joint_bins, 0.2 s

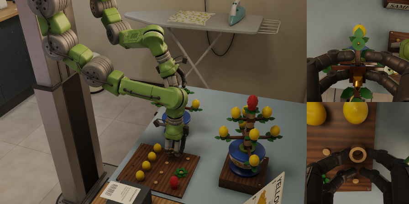R joints -4 2 40 39 150 99 65, 524 -164 28, 0 0 -100, 1 100 0, 23, tips 19 -19 147, 18 20 146, -18 10 144, -18 -10 143. L joints -35 -26 70 65 129 110 -89, 488 0 214, 41 5 -91, 9 -100 -1, 13, tips 18 17 129, 18 -12 128, -18 -19 130, -18 19 130. Torso joints 839. Base. Camera 887 -1132 899, -36 77 -52, 92 39 -5

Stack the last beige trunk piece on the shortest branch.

128 124 135 131 125 136 125 16 128 128 128 128 128 128 128 128 128 128 128 128 130 131 129 124 130 133 124 36 128 130 128 128 124 129 128 124 129 128 131 129 128 128 128 128
